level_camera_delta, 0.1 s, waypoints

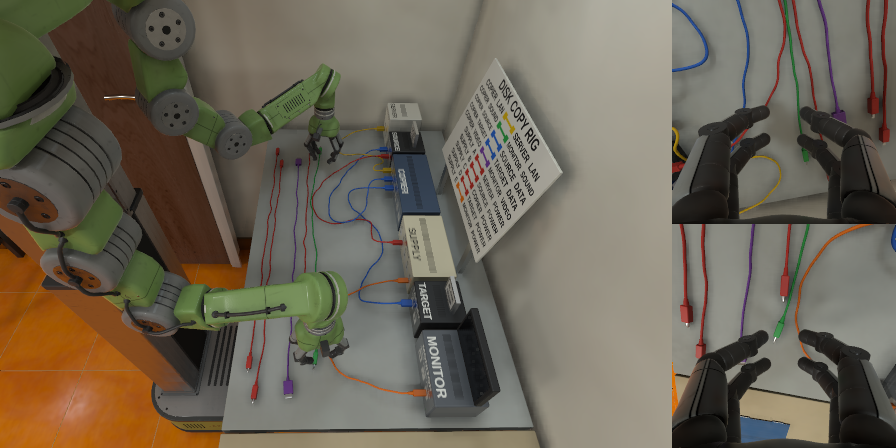R -17 801 305, -1 100 3, 96 0 27, 33, tips 19 -24 147, 18 24 146, -18 24 147, -18 -24 147. L -20 802 945, -1 100 -4, -96 0 29, 33, tips 19 25 147, 18 -24 147, -18 -24 147, -18 24 147. Base. Camera 1677, 2 77 63, 100 -2 0

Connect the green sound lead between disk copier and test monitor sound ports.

R489503512500519500501t500500500i500500501m500500500r500500500 L485509551501480500501t500500500i500500500m500500500r500500500 B500499500
